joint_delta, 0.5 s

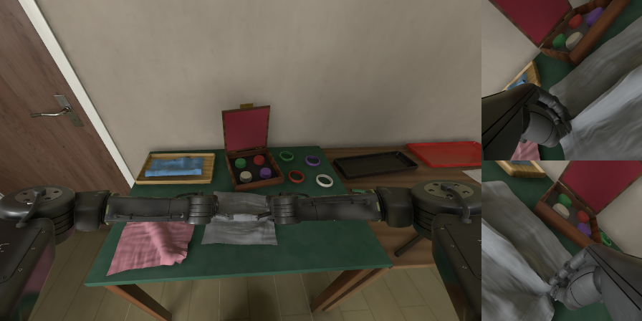R joints 77 37 -110 108 29 -64 94, 511 -104 23, 1 0 -100, 100 2 1, 0, tips 13 33 103, 21 42 105, 6 43 104, -9 36 47, -18 35 43. L joints 74 36 -106 107 28 -67 93, 512 95 24, 1 0 -100, -100 -1 -1, 0, tips 14 -37 102, 20 -47 104, 4 -44 103, -8 -34 48, -18 -34 44. Torso joints 708. Base. Head 0 41. Camera 139 0 606, 75 0 -66, 0 -100 0

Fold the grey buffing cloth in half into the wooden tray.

R514508509517518487489500t501515495i497491496m499492497r500500500l500499500 L513508510518516486491500t500489496i498508497m500504498r499499499l500500500 B500500500
